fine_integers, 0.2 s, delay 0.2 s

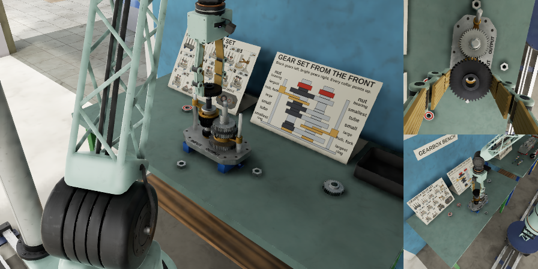R 659 347 266, 0 0 -100, -100 0 0, 80. Camera -160 -394 798, 61 57 -55, 69 -73 0
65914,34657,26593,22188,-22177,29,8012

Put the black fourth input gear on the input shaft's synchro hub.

65868,34754,24666,22190,-22181,13,7042
